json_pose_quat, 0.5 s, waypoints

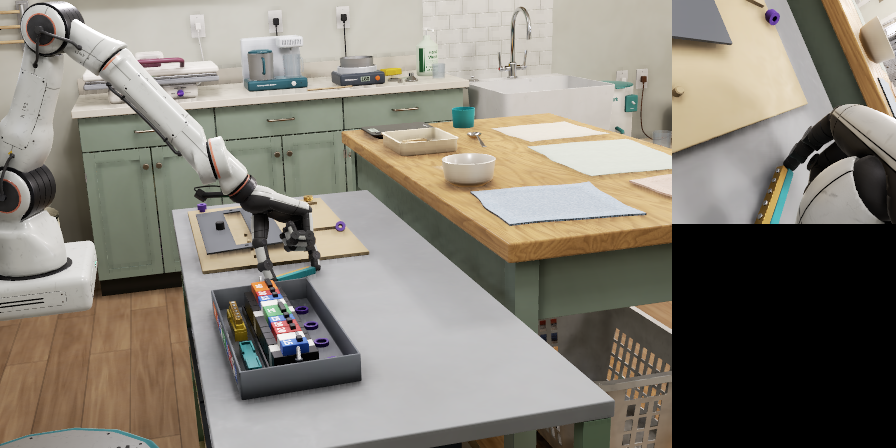R 610 -180 21, 15 -31 -94, 90 43 0, 63, tips 21 8 177, 22 125 178, 9 61 97, -14 57 87, -30 56 78. Base. Camera 339 -1883 605, 20 94 -27, 97 -23 -5
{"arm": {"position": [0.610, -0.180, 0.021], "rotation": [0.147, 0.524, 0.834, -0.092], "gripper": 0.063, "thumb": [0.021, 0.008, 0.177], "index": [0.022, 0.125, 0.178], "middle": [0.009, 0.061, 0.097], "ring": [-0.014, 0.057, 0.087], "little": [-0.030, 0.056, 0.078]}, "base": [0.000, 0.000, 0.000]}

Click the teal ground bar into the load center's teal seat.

{"arm": {"position": [0.610, -0.180, 0.046], "rotation": [0.137, 0.525, 0.836, -0.085], "gripper": 0.049, "thumb": [0.022, 0.021, 0.177], "index": [0.023, 0.113, 0.178], "middle": [0.009, 0.062, 0.091], "ring": [-0.014, 0.059, 0.081], "little": [-0.030, 0.058, 0.073]}}
